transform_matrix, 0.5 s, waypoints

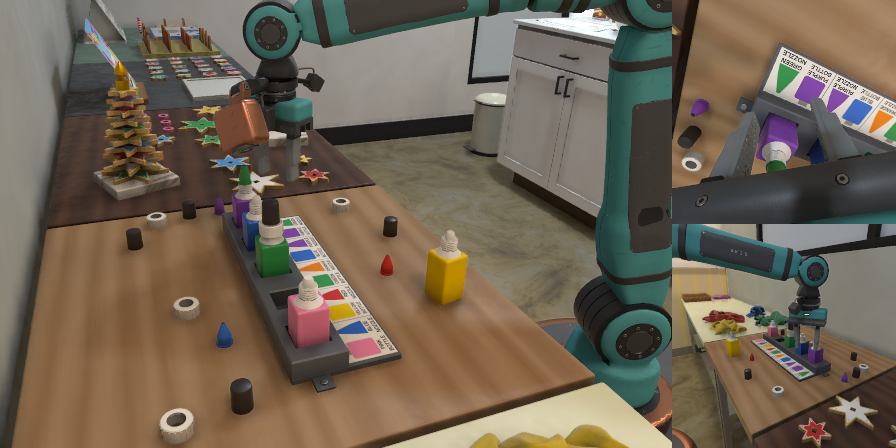R 699 -80 110, 0 0 -100, -79 62 0, 49. Base. Camera 717 821 454, -11 -89 -44, -99 12 2
matrix: -0.616 -0.788 0.001 0.699 -0.788 0.616 -0.001 -0.080 0.000 -0.002 -1.000 0.110; gripper: 0.049
base: 0.000 0.000 0.000

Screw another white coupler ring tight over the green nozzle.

matrix: -0.023 -1.000 0.002 0.591 -1.000 0.023 -0.002 -0.146 0.002 -0.002 -1.000 0.062
